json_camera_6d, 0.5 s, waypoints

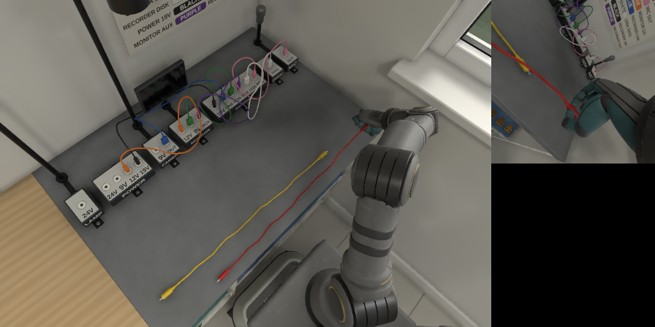R 349 -104 926, 13 28 95, -70 -65 28, 2, tips 15 28 90, 15 48 92, 6 37 55. Base. Camera 1655, 5 -44 -90
{"arm": {"position": [0.349, -0.104, 0.926], "rotation": [-0.700, 0.706, -0.108, -0.702, -0.653, 0.284], "gripper": 0.002, "thumb": [0.015, 0.028, 0.090], "index": [0.015, 0.048, 0.092], "middle": [0.006, 0.037, 0.055]}, "base": [0.000, 0.000, 0.000]}

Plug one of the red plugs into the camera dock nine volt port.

{"arm": {"position": [0.267, -0.112, 0.876], "rotation": [-0.764, 0.624, -0.161, -0.638, -0.769, 0.046], "gripper": 0.000, "thumb": [0.018, 0.051, 0.075], "index": [0.020, 0.027, 0.075], "middle": [0.006, 0.037, 0.054]}, "base": [0.000, 0.000, 0.000]}
